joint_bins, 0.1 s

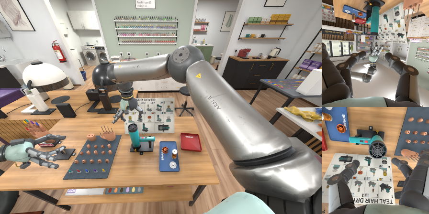R joints 118 2 -130 64 -66 41 74, 645 -68 287, 0 0 -100, 23 97 0, 75, tips 0 -47 145, 23 101 130, 0 46 146, -23 101 130. L joints 82 69 -91 86 -32 56 -38, 592 268 301, 16 -93 -34, 99 17 1, 43, tips 0 32 145, 23 -103 129, 0 -29 147, -23 -103 129. Torso joints 767. Base. Head -24 36. Camera 136 -33 729, 74 -32 -59, -40 -92 0

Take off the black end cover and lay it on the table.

127 128 128 128 128 127 128 153 128 128 128 128 128 128 128 128 128 128 128 128 128 128 128 128 128 128 128 88 128 128 128 128 128 128 128 128 128 128 128 128 128 128 128 128 128 128
